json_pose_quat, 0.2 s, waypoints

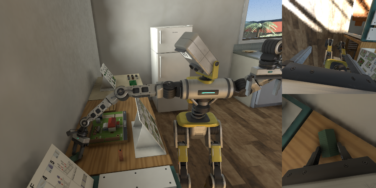R 254 -805 806, 42 -27 -87, -55 -84 0, 53. L 290 181 1208, 0 0 -100, 0 -100 0, 110. Base. Camera 1050 -318 1540, -92 -8 -39, -6 100 -5
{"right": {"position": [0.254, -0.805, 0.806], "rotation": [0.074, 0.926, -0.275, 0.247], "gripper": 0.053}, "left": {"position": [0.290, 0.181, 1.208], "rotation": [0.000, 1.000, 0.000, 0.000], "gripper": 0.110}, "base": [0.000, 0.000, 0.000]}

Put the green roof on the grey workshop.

{"right": {"position": [0.248, -0.803, 0.842], "rotation": [0.066, 0.930, -0.259, 0.252], "gripper": 0.043}, "left": {"position": [0.289, 0.181, 1.208]}}
